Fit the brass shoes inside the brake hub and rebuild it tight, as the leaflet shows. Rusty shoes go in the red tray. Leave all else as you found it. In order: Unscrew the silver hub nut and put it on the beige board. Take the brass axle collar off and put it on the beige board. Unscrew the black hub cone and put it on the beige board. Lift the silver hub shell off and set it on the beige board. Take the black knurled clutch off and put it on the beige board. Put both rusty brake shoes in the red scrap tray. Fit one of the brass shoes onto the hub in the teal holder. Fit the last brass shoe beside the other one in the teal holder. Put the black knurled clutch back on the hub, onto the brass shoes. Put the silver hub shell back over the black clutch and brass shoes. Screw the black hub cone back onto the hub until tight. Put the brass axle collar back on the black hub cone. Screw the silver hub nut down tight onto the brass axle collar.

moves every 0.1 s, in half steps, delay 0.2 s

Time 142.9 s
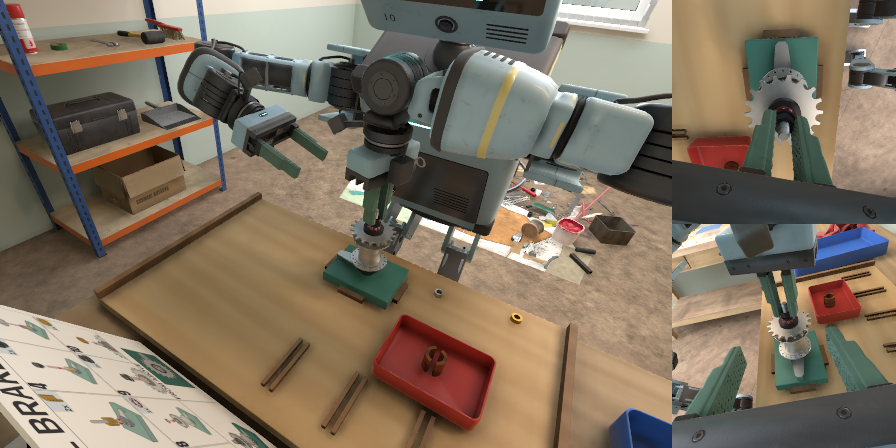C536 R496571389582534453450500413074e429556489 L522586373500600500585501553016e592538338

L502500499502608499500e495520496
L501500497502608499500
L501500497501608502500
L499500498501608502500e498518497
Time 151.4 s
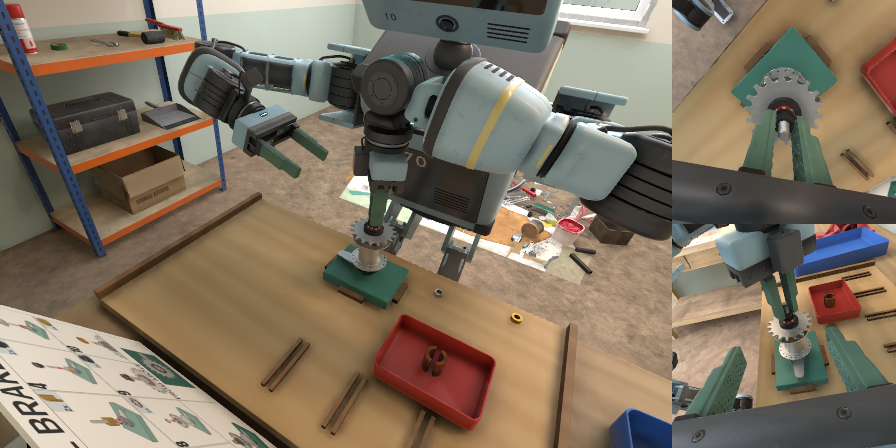C536 R496571389582534453450500413074e429556489 L523586372500600499503499400018e590544337

hold
L501500502500492500500
L500500500500454500500
L500500500500414500500
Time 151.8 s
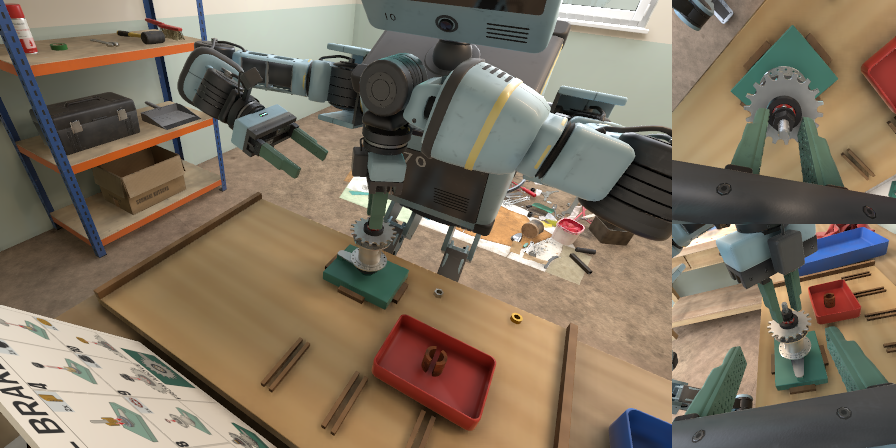C536 R496571389582534453450500413074e429556489 L522586372500600499503499400028e590544337

L500498500500396500500
L500498500500392500500e505478504
L500500500500392500500
L500500500500392500500
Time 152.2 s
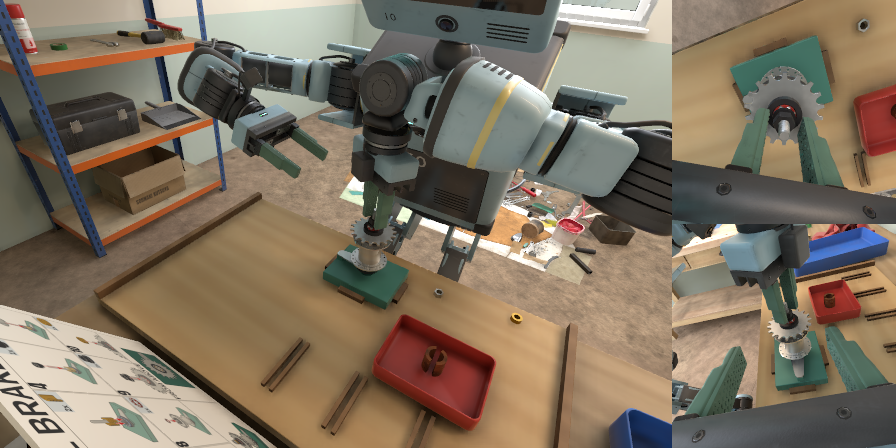C536 R496571389582534453450500413074e429556489 L522586372500600500561500421028e590541338

L502500499500392500500e508476505
L500500500498392501500
L500500500499392498500
L500500500500392500500
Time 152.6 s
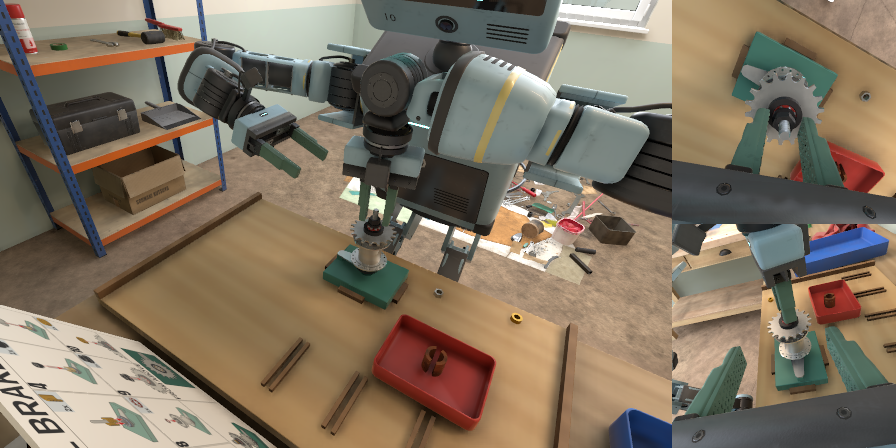C536 R496571389582534453450500413074e429556489 L522586372500600500599500489028e592536339

L500500500500392500500e505472508
L500500500500392500500
L500498500499392498500
L500500500499392498500
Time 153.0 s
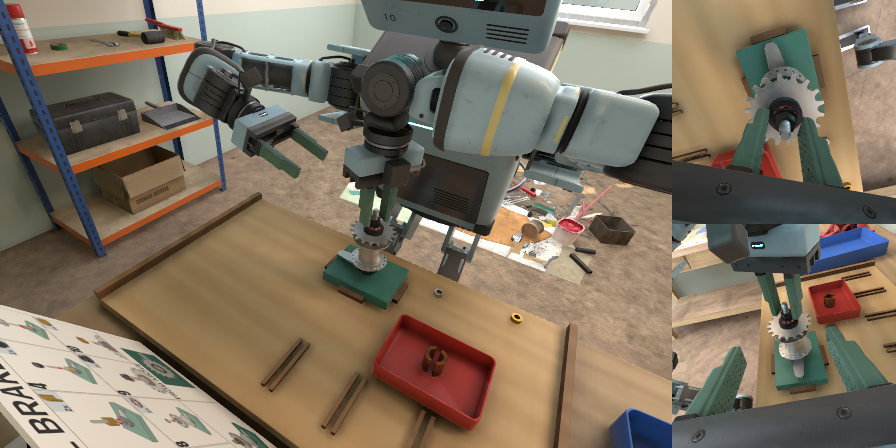C536 R496571389582534453450500413074e429556489 L522586372500600500577500564028e593531340

L500500500498392501500e504468514
L500500500498392501500
L500500500500392500500
L500500500500392500500
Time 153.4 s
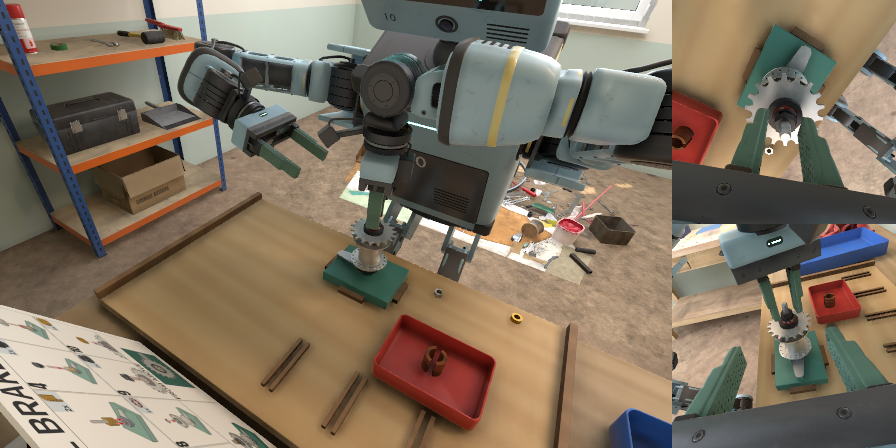C536 R496571389582534453450500413074e429556489 L522586372500600500507500600028e594525343

L502500499499392498500e503468517
L500498500499392498500
L500498500500392500500
L500500500500392500500
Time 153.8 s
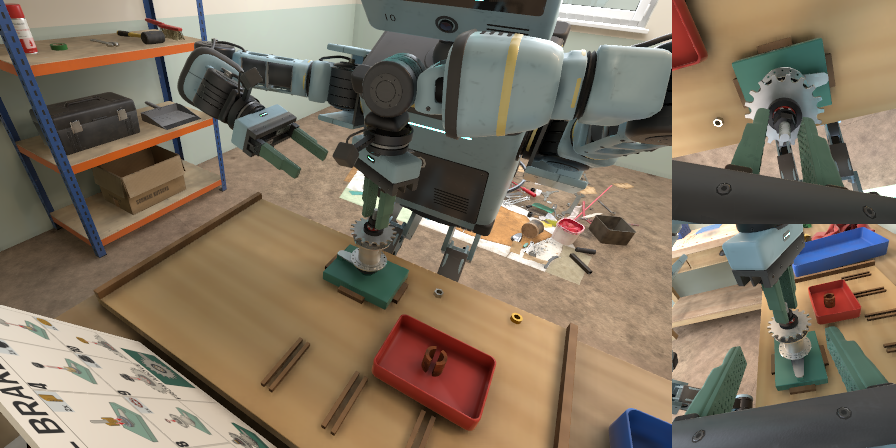C536 R496571389582534453450500413074e429556489 L523586372500600500433500574028e594519346

L500500500499392498500e500464526
L499500498499392498500
L500500500498394501500
L500500500498400501500
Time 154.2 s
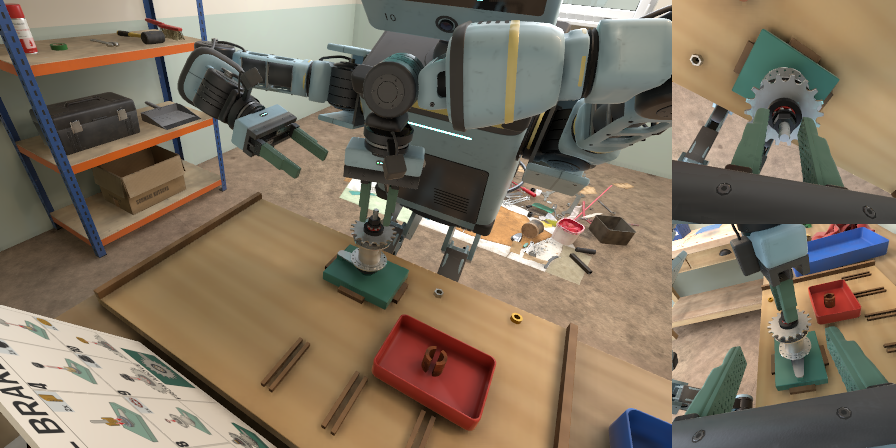C536 R496571389582534453450500413074e429556489 L522586372500600500400500503028e594512351

L500500500500436500500
hold
hold
hold
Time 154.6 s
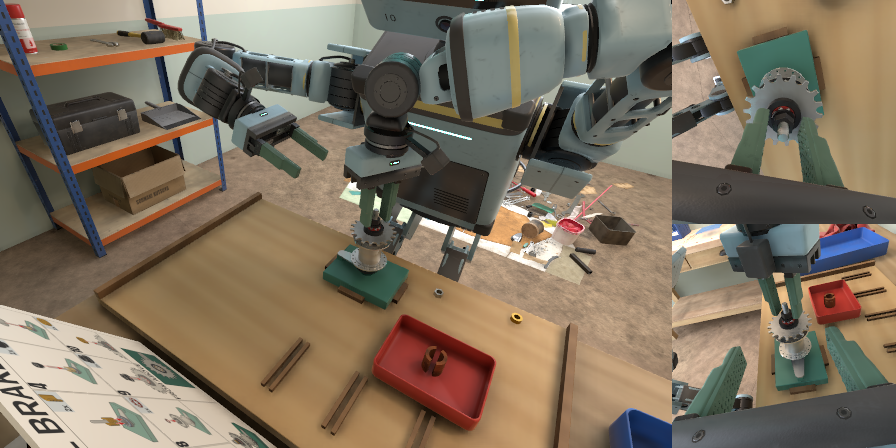C536 R496571389582534453450500413074e429556489 L522586372500600500415500447028e594508354

L500498500500500500472
hold
L500500500
hold
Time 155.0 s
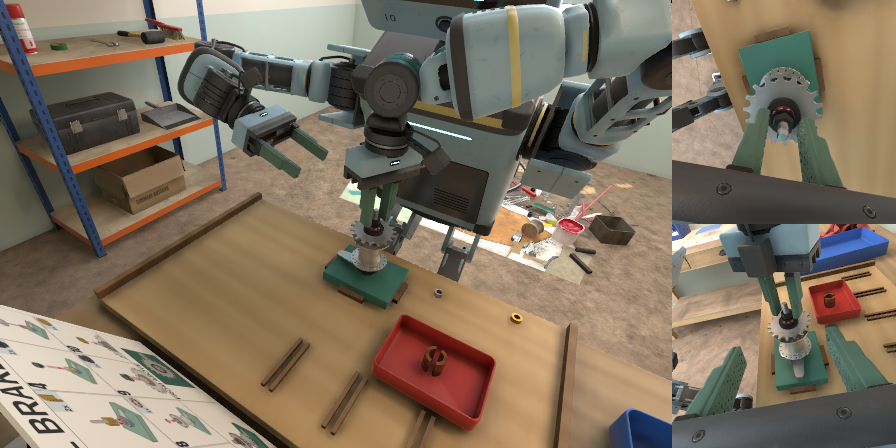C536 R496571389582534453450500413074e429556489 L523586372500600500415500447017e594508355

hold
hold
L500502500500524500500e500520481
L500502500500568500500e500568446
L500502500500598500500e499588437
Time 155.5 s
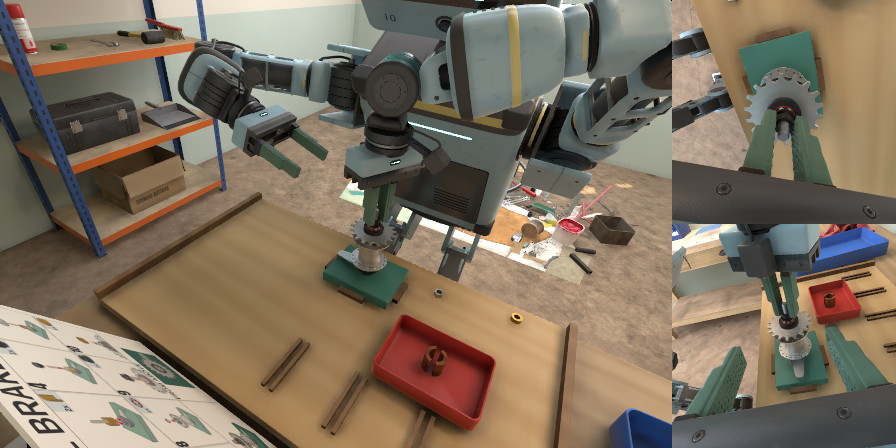C536 R496571389582534453450500413074e429556489 L523586372500600500412500453016e594510353

L500500500503608501500
L500500500503610501500
L500500500500608500500
L500500500500608500500
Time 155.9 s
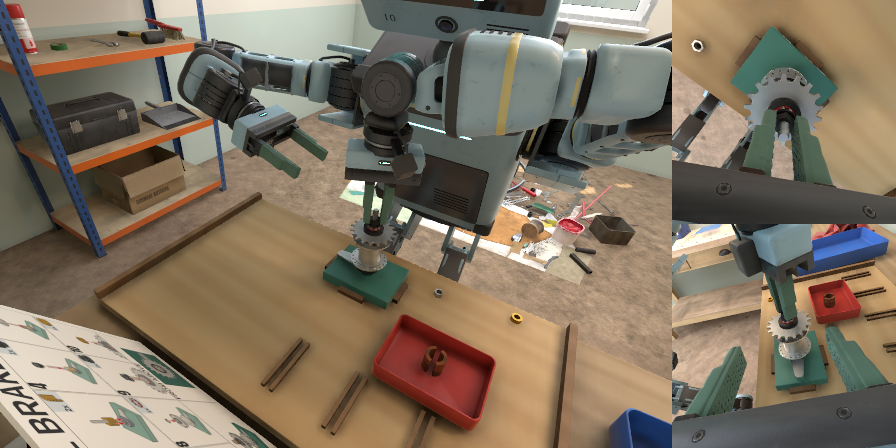C536 R496571389582534453450500413074e429556489 L522586372500600500404500527016e594524343

L503500501503608501500e498524489
L503500501503608501500
L503500501500608500500
L502500499500608500500
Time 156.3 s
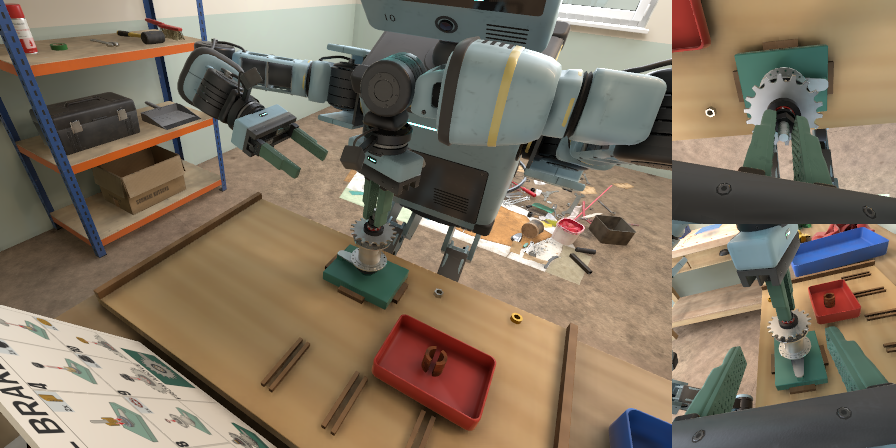C536 R496571389582534453450500413074e429556489 L522586372500600500453500588016e593530341

L502500499502608499500e500510496
L502500499502608499500
L503500498500608500500
L503500498501608502500e500520493
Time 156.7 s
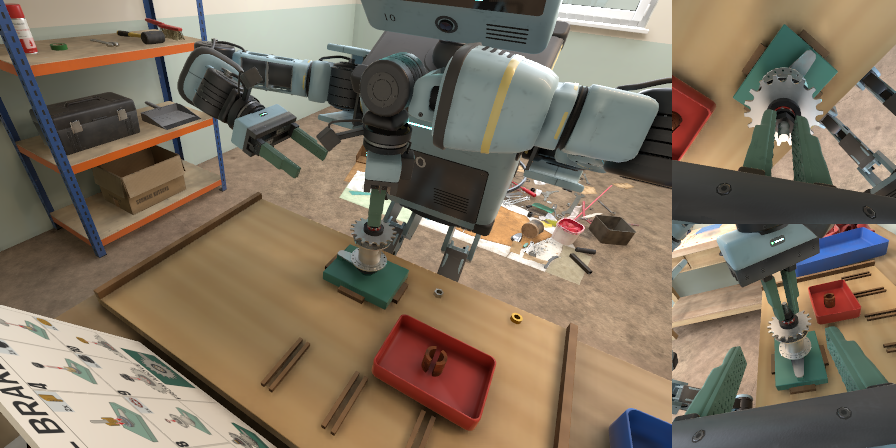C536 R496571389582534453450500413074e429556489 L522586372500600500531500595016e592533340

L503500498502608499500
L502500499502608499500
L501502497502608499500
L501502497500608500500e495520496
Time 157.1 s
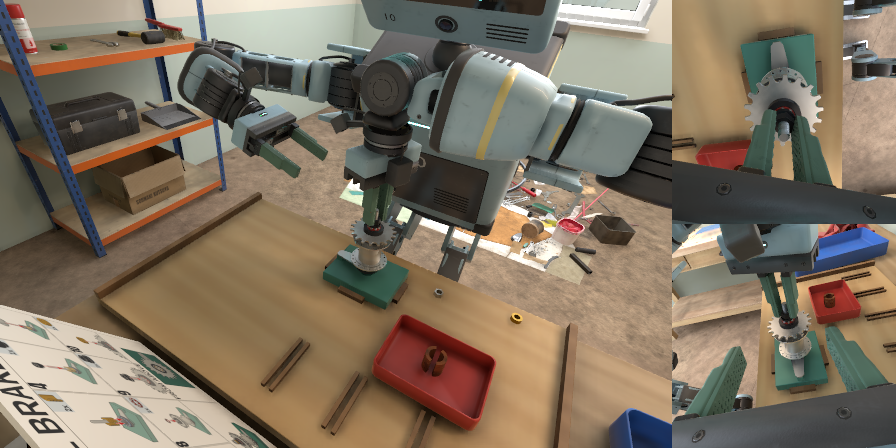C536 R496571389582534453450500413074e429556489 L522586373500600500590500544016e591539338

L501502497500608500500
L501502497500608500500
L501502497501608502500e498518497
L501502497503608501500
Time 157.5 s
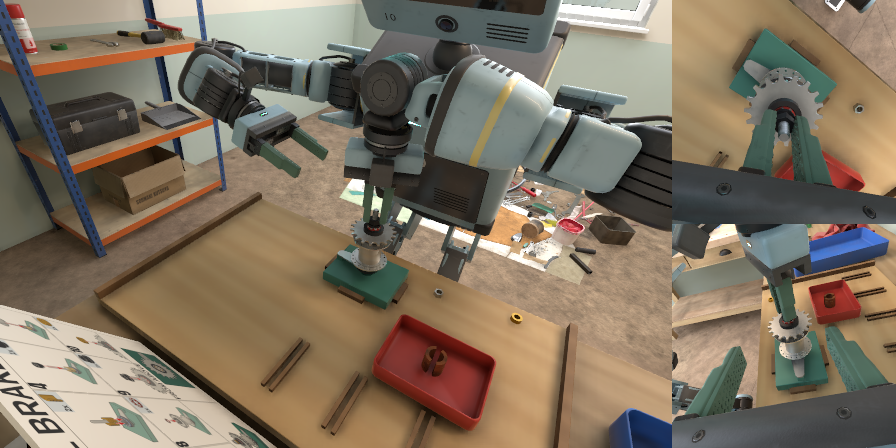C536 R496571389582534453450500413074e429556489 L523586373500600500594500466016e590543337

L499502498502608499500
L499502498500608500500e498500501
L499502498501608502500e506484501
L499502498501584502500
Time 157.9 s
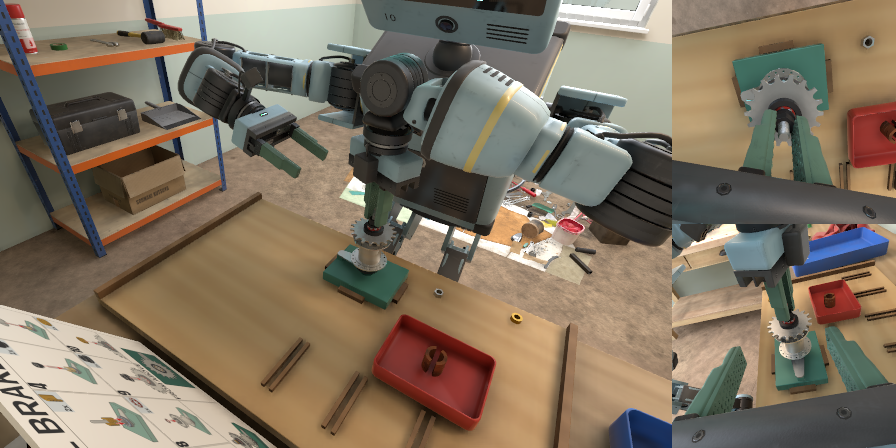C536 R496571389582534453450500413074e429556489 L523586372501600500540500408016e589546337

L497502499500542500500
hold
hold
L498502501501500502512
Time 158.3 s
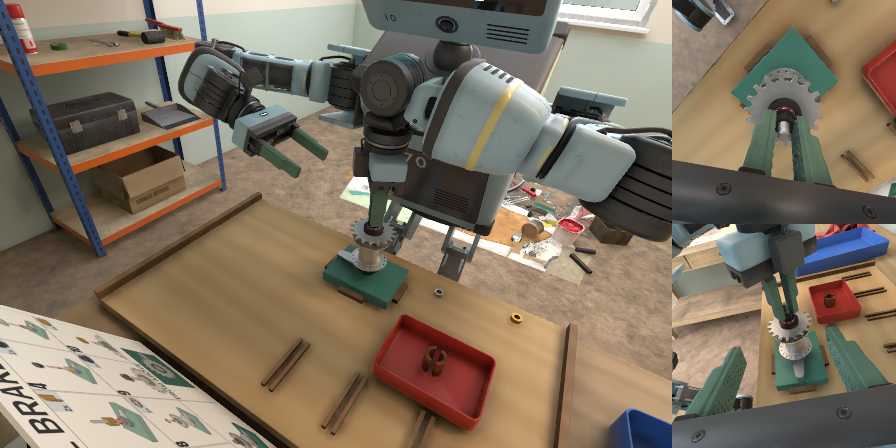C536 R496571389582534453450500413074e429556489 L523586372501600500503500400016e590545337

hold
L500500500
hold
L500500500499492498500
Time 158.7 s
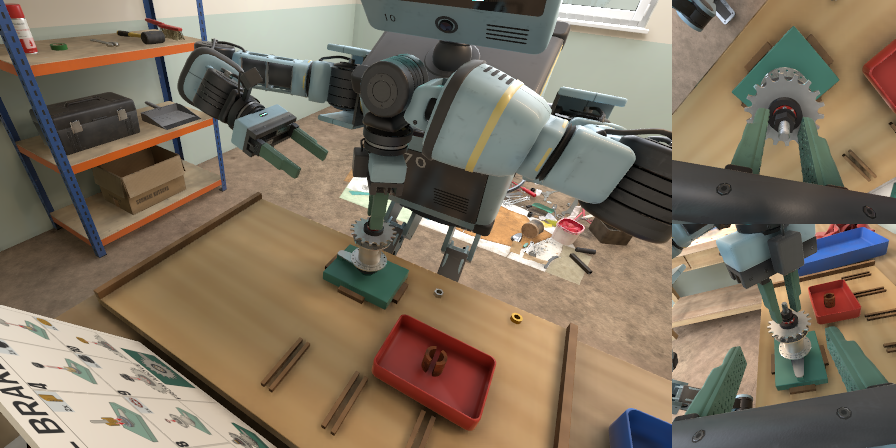C536 R496571389582534453450500413074e429556489 L522586372500600500502500400028e590545337

L500500500499454498500
L500500500500414500500
L500500500500396500500e507478503
L500500500499392498500
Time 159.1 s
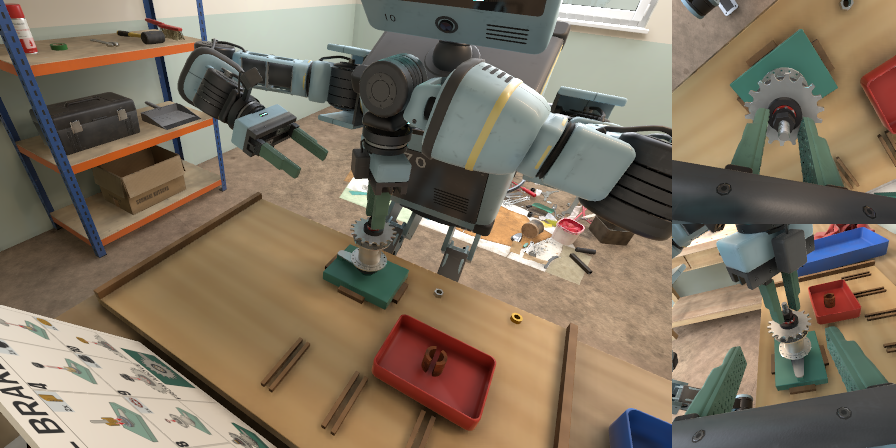C536 R496571389582534453450500413074e429556489 L522586372500600500535500406028e590544337

L500500500497392499500
L500500500498392501500
L500500500500392500500e508476505
L500500500500392500500
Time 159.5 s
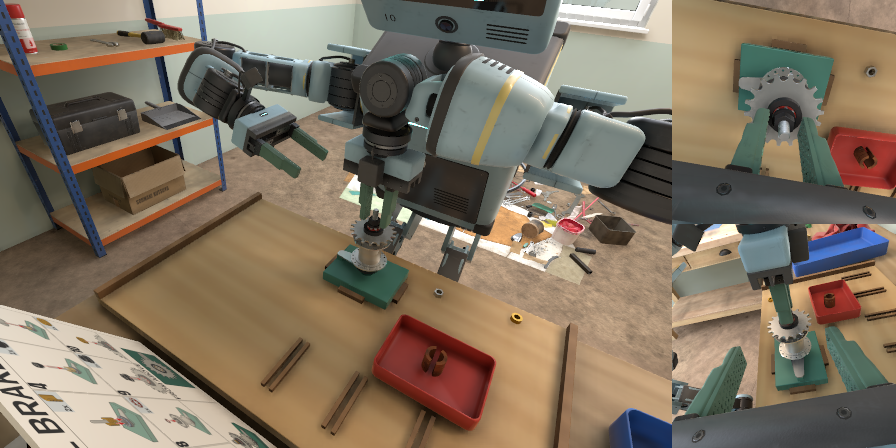C536 R496571389582534453450500413074e429556489 L523586372500600500592500460028e591539338

L500498500499392498500
L500500500499392498500
L500500500499392498500
L500500500498392501500e506468510
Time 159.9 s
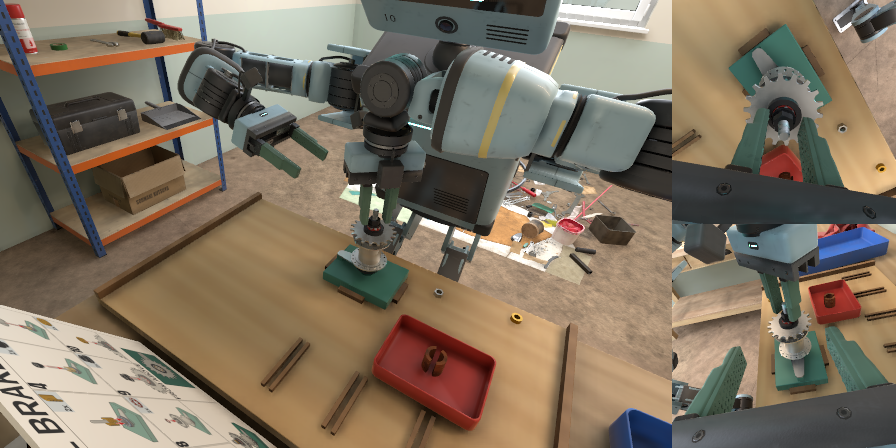C536 R496571389582534453450500413074e429556489 L522586372501600500592499538028e592535339

L500500500498392501500
L502500499499392498500
L502500499499392498500
L500500500497392499500
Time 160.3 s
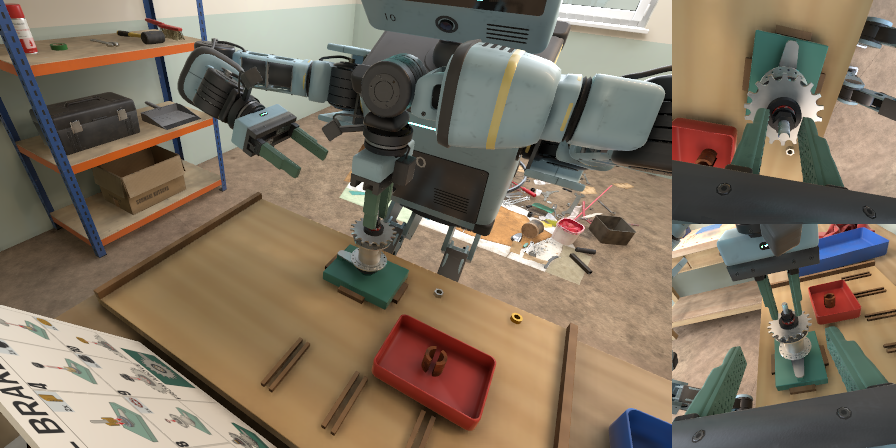C536 R496571389582534453450500413074e429556489 L523586372501600500536500593028e593529341

L498498501498392501500e505466516
L500500500500392500500
L500500500499392498500
L500500500499392498500
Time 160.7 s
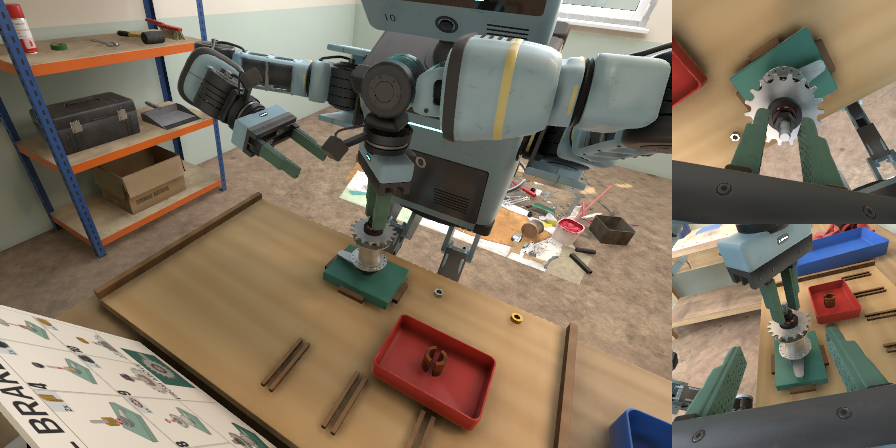C536 R496571389582534453450500413074e429556489 L523586372500600500458500591028e594522344

L499498498498392501500e504464521
L502500499498392501500
L500500500499392498500
L500500500499392498500
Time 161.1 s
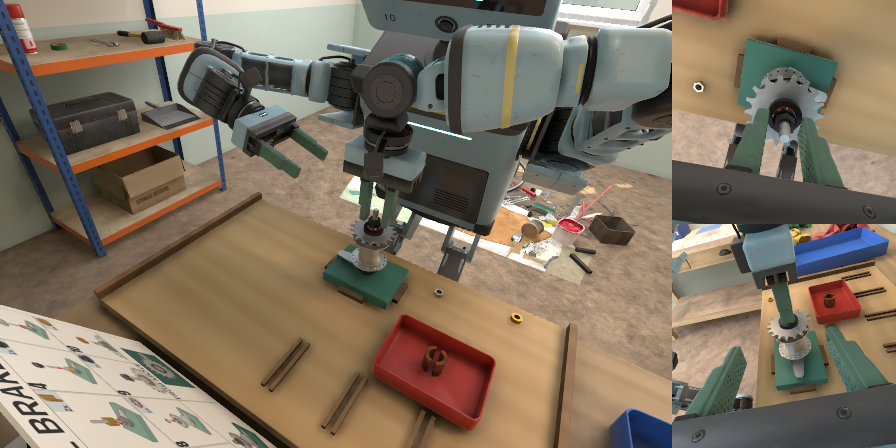C536 R496571389582534453450500413074e429556489 L523586372500600500405500532028e594515348

L500500500499392498500e499464529
L500500500500400500500
L500498500500438500500
L500498500500478500500
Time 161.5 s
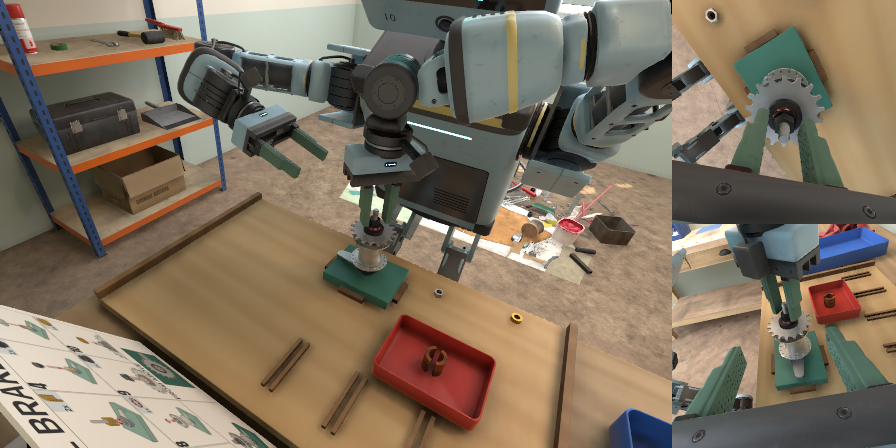C536 R496571389582534453450500413074e429556489 L523586372500600500410500456028e594509354

hold
hold
L500500500500500500472
hold
hold
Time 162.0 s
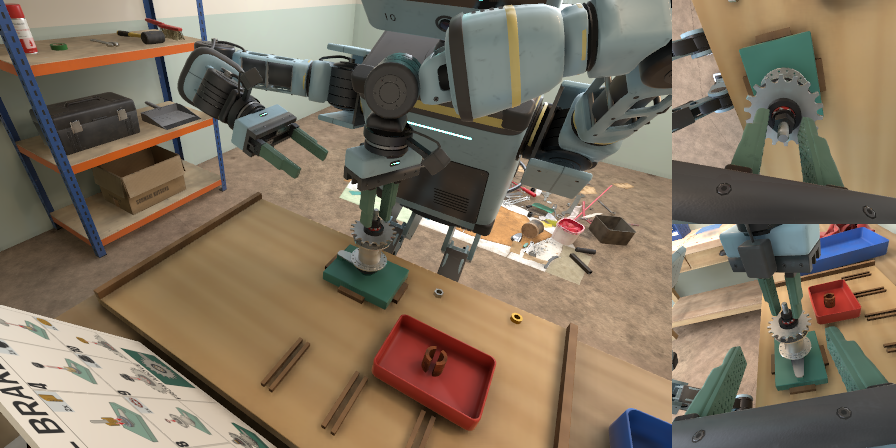C536 R496571389582534453450500413074e429556489 L523586372500600500415500447028e594508355

hold
L500500500500508500500
L500500500500546500500e502546461
L500502500500586500500e501586433
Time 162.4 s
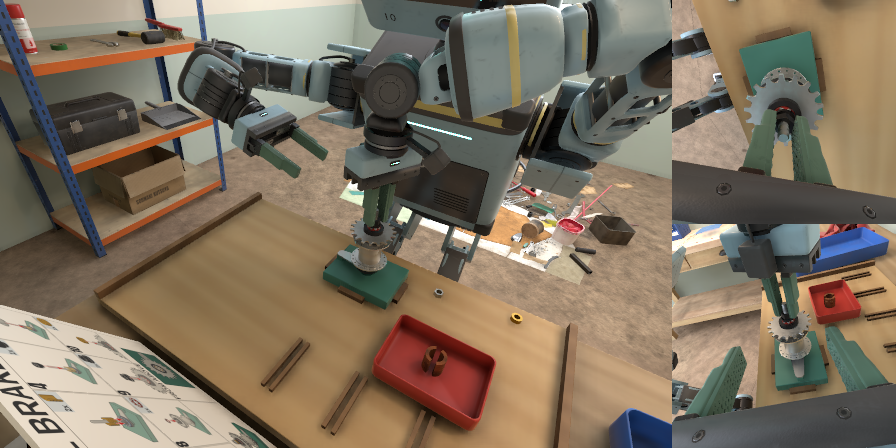C536 R496571389582534453450500413074e429556489 L523586372500600500415500448016e594508355

L500500500503602501500
L500500500503606501500
L501500502501608502500
L503500501501608502500
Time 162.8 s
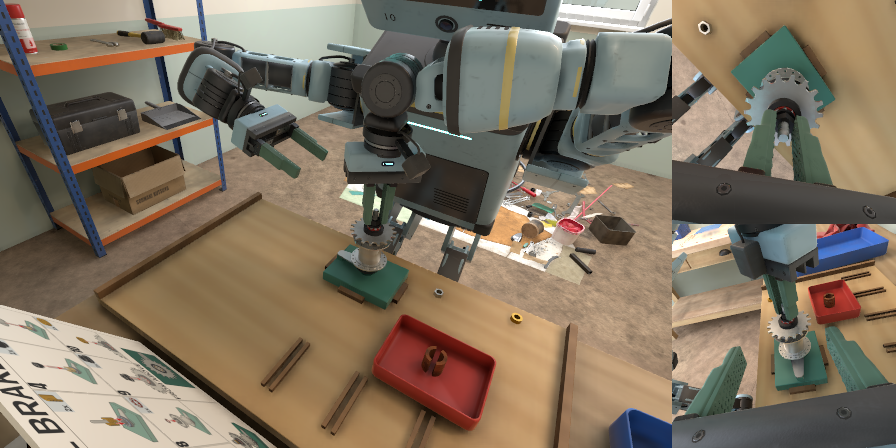C536 R496571389581534453450500413074e429556489 L522586372500600500400500506016e594522345

L503502501503608501500
L503502501502606499500
L503502501502606499500
L503502501502608499500
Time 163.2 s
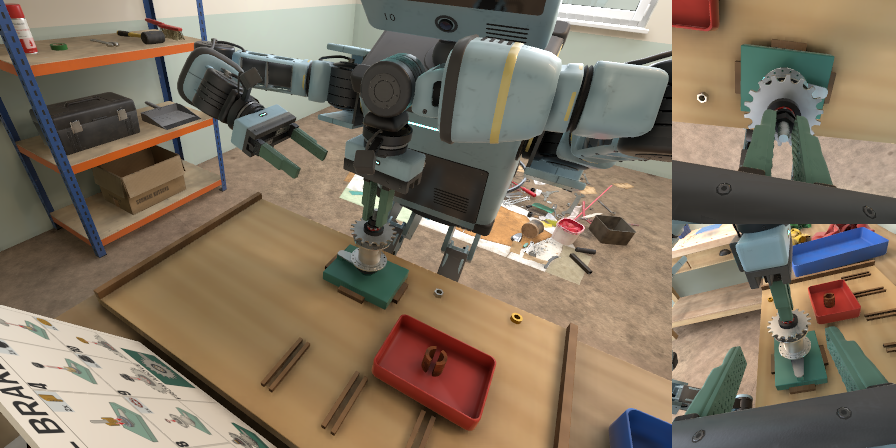C536 R496571389582534453450500413074e429556489 L522586372500600500435500576016e593529341

L503502501503608501500e497522492
L504502500503606501500e502508496
L504502500500606500500
L503502498500608500500
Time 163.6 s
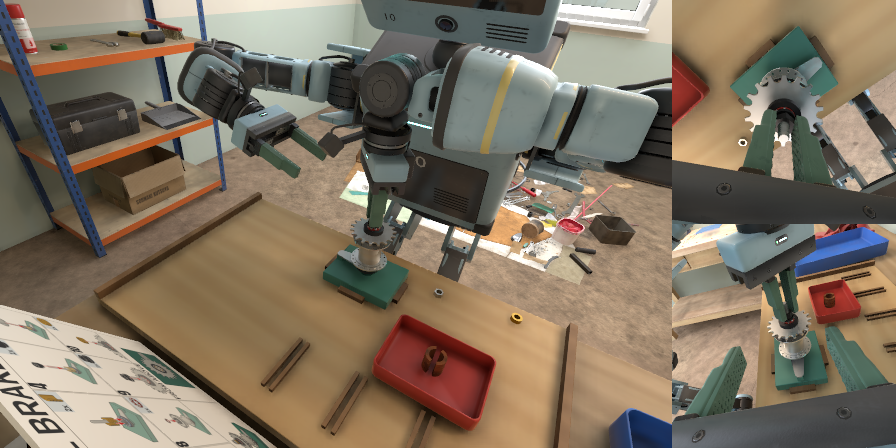C536 R496571389582534453450500413074e429556489 L522586372500600500509500600016e592533340

L503502498502608499500e496524493
L503502498502606499500
L503502498500606500500
L502502496500606500500e495520496
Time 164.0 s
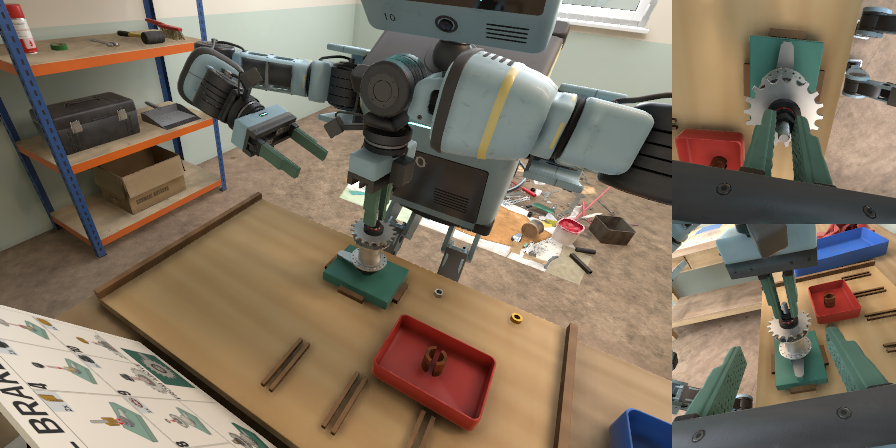C536 R496571389582534453450500413074e429556489 L522586373500600500577500563016e591538338

L501502497500606500500
L501502497500608500500
L501502497500608500500e494514499
L501502497500606500500
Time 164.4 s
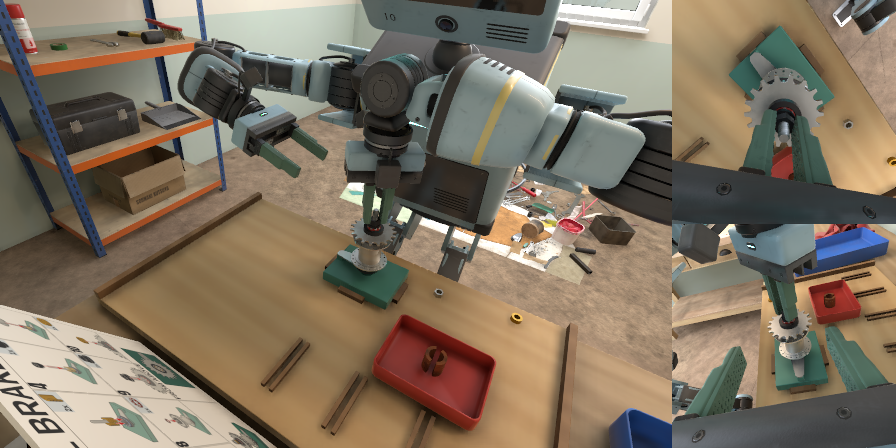C536 R496571389582534453450500413074e429556489 L522586373500600500599500489016e590543337

L499502498500606500500
L499502498500600500500
L499502498500564500500
L500502500500526500500
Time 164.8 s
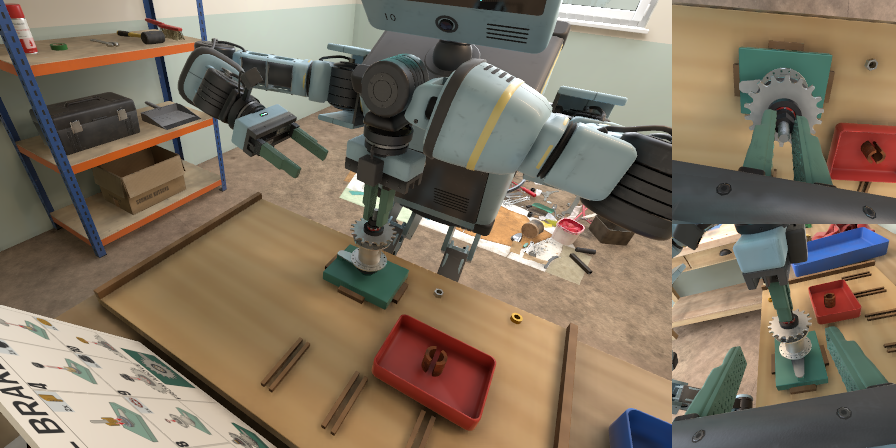C536 R496571389582534453450500413074e429556489 L523586372500600500563500423018e589546337

hold
hold
L500502500502502499516
hold
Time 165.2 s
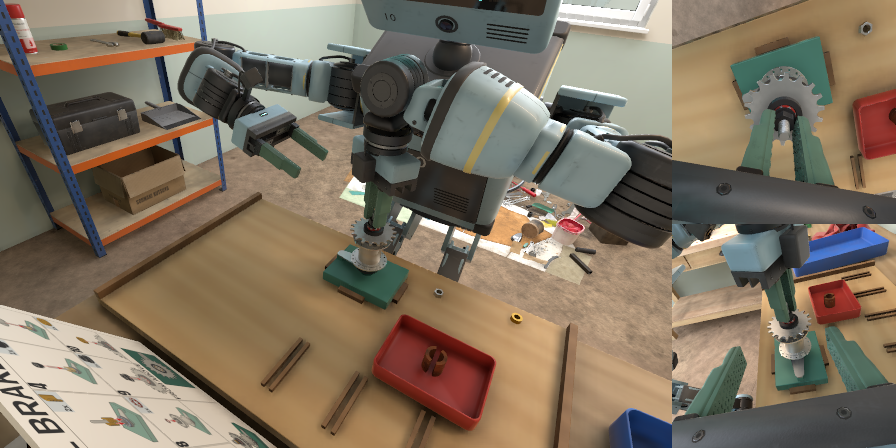C536 R496571389582534453450500413074e429556489 L522586372500600499548500412018e589547337

L500500500500502500500
hold
L501496502
L500480500e504482502
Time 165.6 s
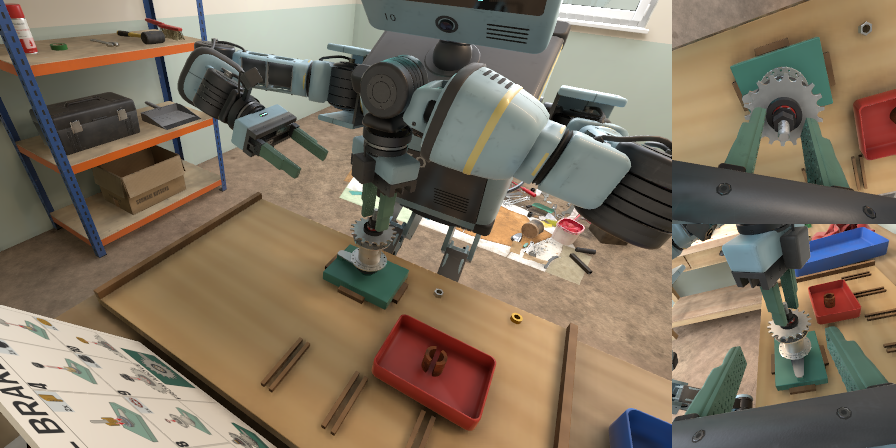C536 R496571389582534453450500413074e429556489 L522587372500600500547500412034e589547337

L500462500500498500500e507456507
L502446499500488500500e507444512
L508438497500478500500e512446511
L521444492500466500500
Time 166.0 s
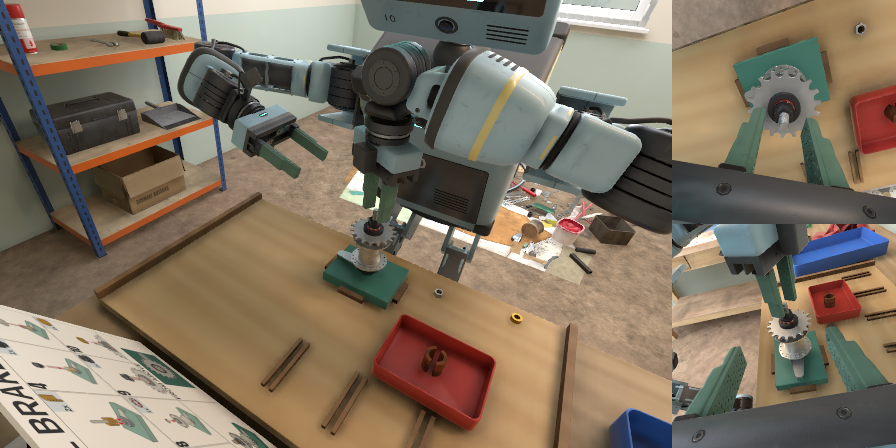C536 R496571389582534453450500413074e429556489 L523579372500600500550500413034e590539338

L538454486500454500500
L563470480500442500500
L580486474499434498500
L590506470499430498500e597494485
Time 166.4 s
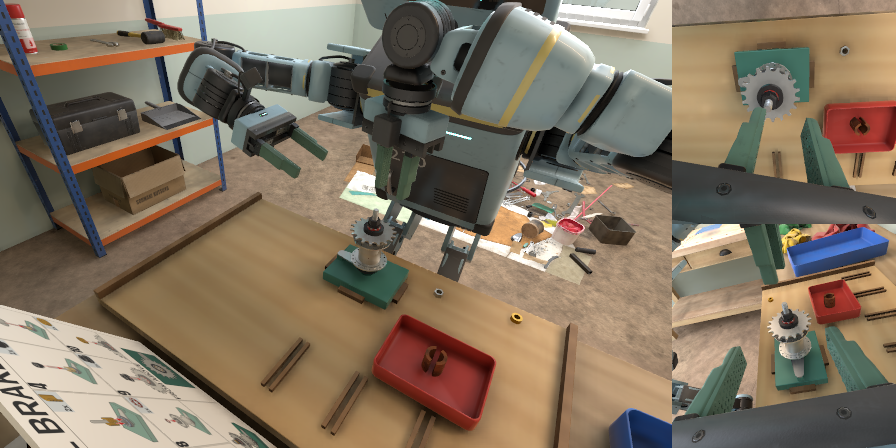C536 R496571389582534453450500413074e429556489 L531569370500600500575500434034e599532338

L593520468500426500500e606502489
L594530470500424500500e608512492
L591538469502422499500e607520497
L588546471501422497500e605522503
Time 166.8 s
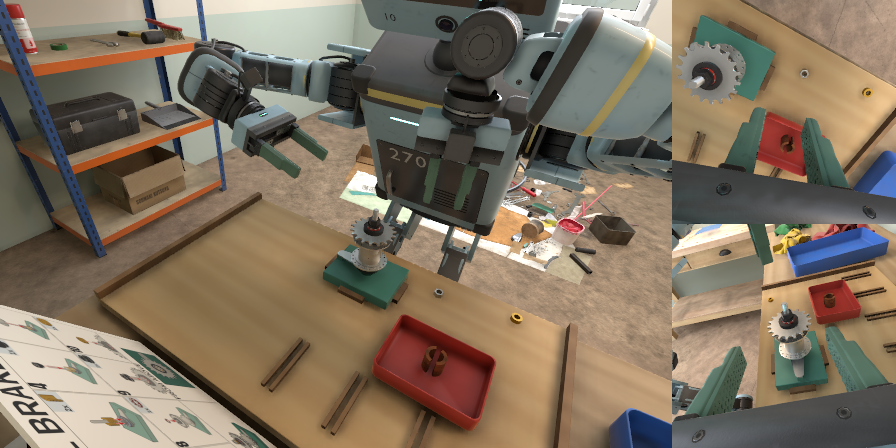C536 R496571389582534453450500413074e429556489 L551573363499600500599501483034e621533335

L586550472499424498500
L582556473499424498500
L577562473500424500500
L571570477500424500500
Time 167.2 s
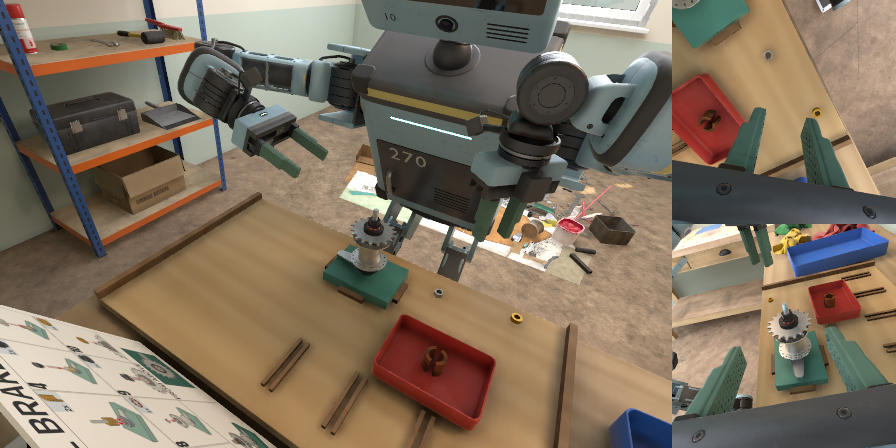C536 R496571389582534453450500413074e429556489 L569584357500600500592500540034e643539337

L565576479499424498500
L551580483499426498500
L538580488500434500500
L520566495500454500500
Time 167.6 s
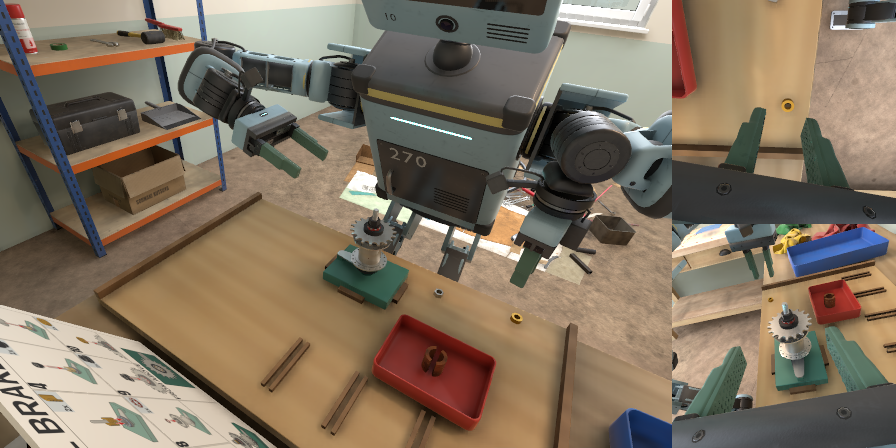C536 R496571389582534453450500413074e429556489 L583600352500600500556500583034e659550342

L508548497500474500500
L502526499
L500508500500498500500
hold
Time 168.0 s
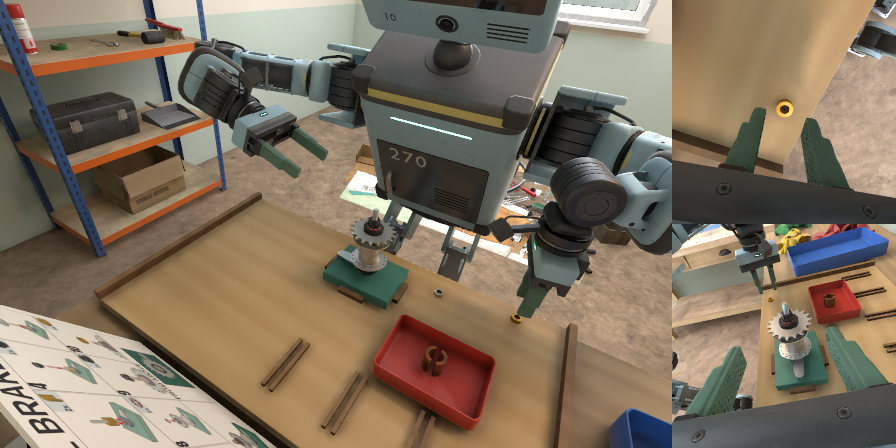C536 R496571389582534453450500413074e429556489 L586611351500600500535500594034e663555343

hold
L498518501
L498536501
L500540500499500498500
L500530500
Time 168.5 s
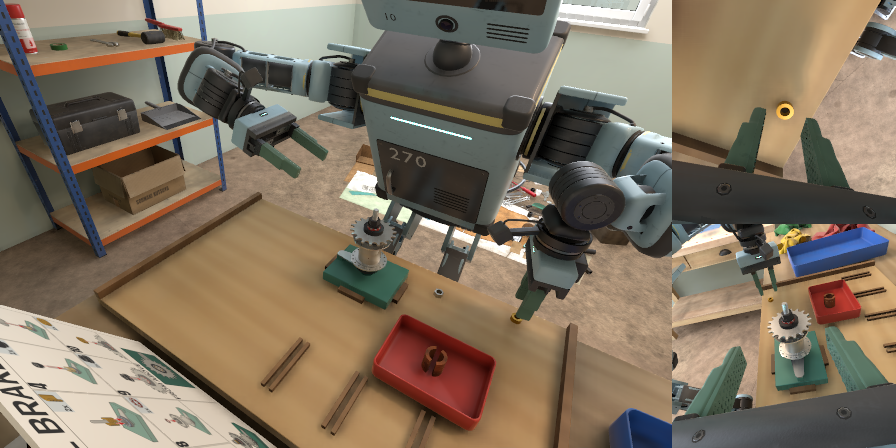C536 R496571389582534453450500413074e429556489 L586614351500600500535500594034e662557343

L500516500
hold
hold
hold
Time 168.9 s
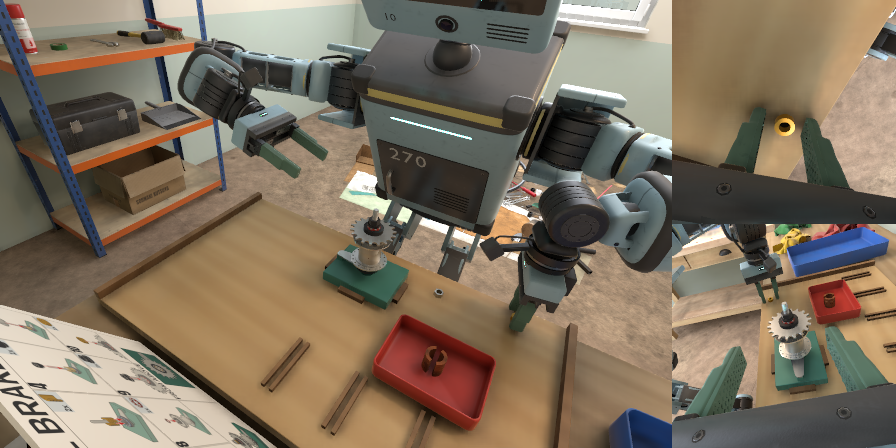C536 R496571389582534453450500413074e429556489 L586619351501600500535500594034e662558342

L500500500500500500466
hold
hold
hold
hold
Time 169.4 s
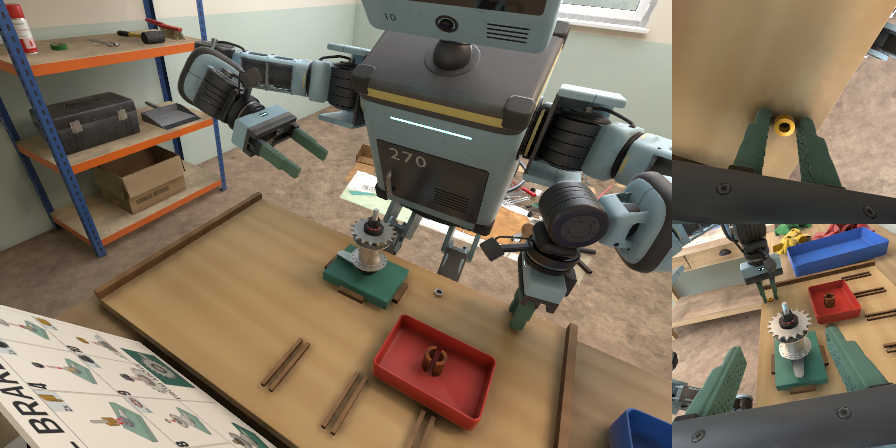C536 R496571389582534453450500413074e429556489 L586619351501600500535500594017e662558342

hold
L500488500500496500500
Re499500498 L498466501500488500500e501482502
Re499500498 L490440504500472500500e492470498
L476420508500450500500e478462490
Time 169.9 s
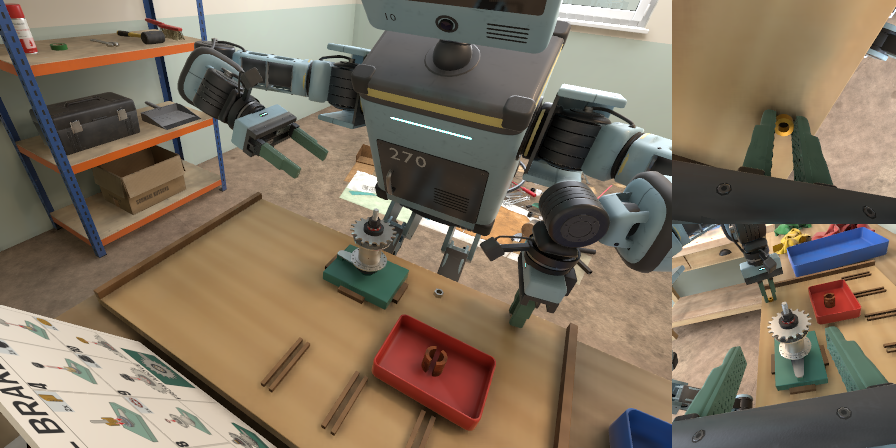C536 R496571389582534453450500413074e429556489 L586617351500600500533500595017e662557342

L462412512500432500500e457454484
L448410516500426500500e438448480
L437416520500426500500e429438480
L429422523500426500500
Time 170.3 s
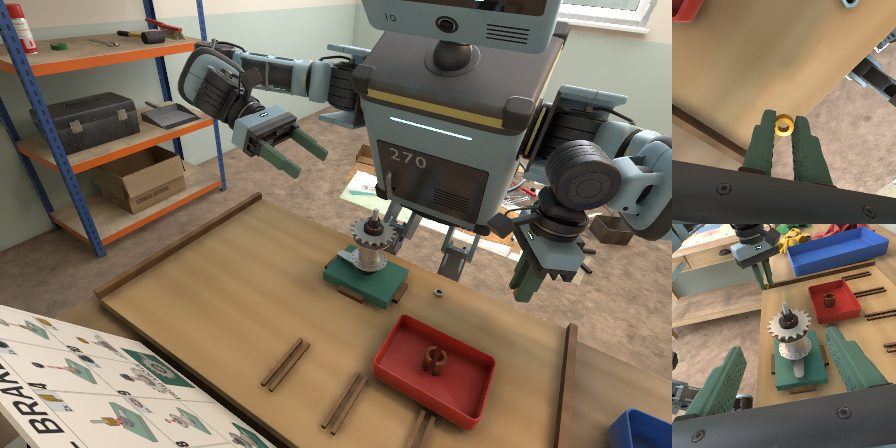C536 R496571389582534453450500413074e429556489 L580600353500600499493501600017e654547339

L425428523500424500500
L421432525500424500500
L417436526500424500500
L414442528500426500500e410436514
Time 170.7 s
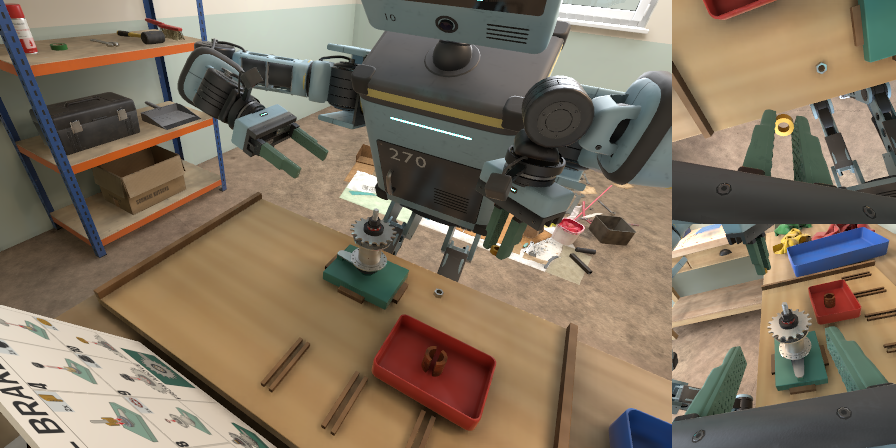C536 R496571389582534453450500413074e429556489 L564583358500600500441500581017e636533337

L410448530500426500500e410436523
L407454529500424500500e408446526
L406468530500426500500e405470521
L406482530500428500500e403482522
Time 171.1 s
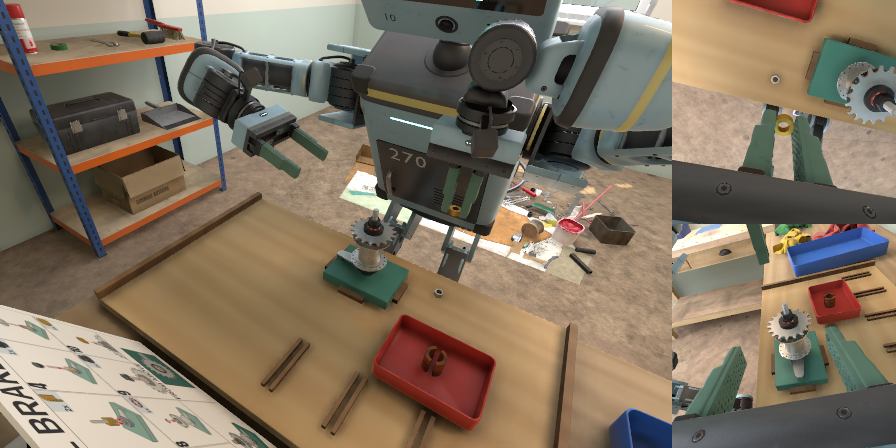C536 R496571389582534453450500413074e429556489 L545571365500600500407500537017e616520341

L418504527500434500500
L437526520498444501500
L461540513498456501500
L480546505501468502500
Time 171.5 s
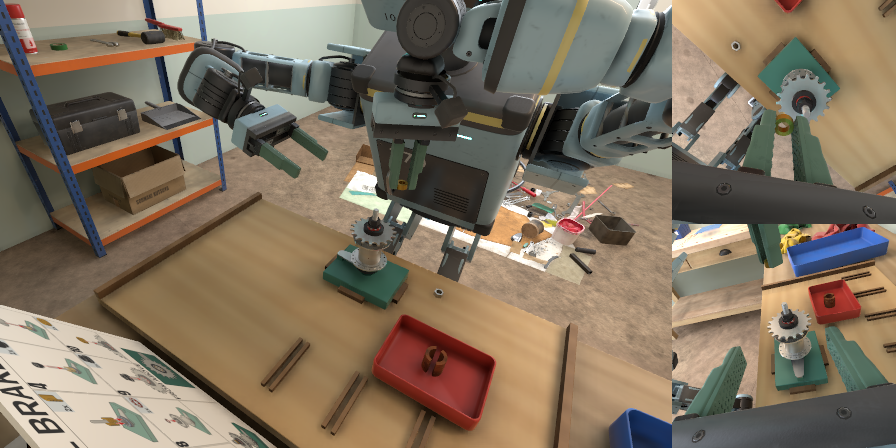C536 R496571389582534453450500413074e429556489 L527569371501600500401501487017e598517346

L494538501501480502500
L500520500500490500500
hold
hold
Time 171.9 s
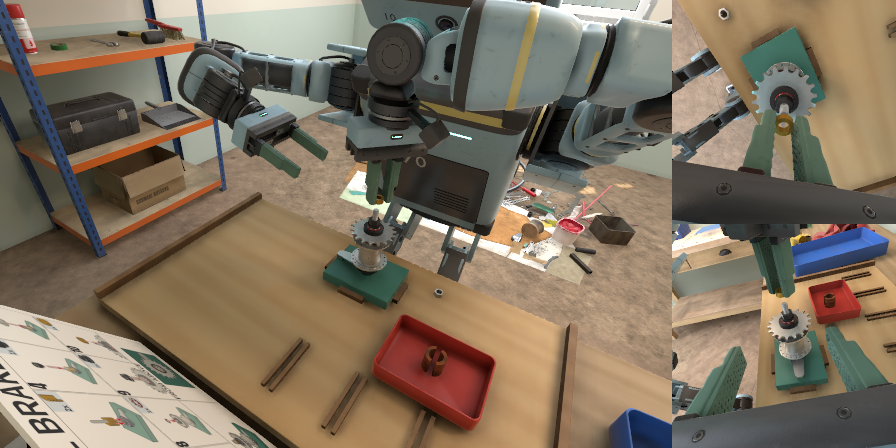C536 R496571389582534453450500413074e429556489 L523577372500600500406500466017e595519346

hold
L500504500
L500510500498502501500
L500514500
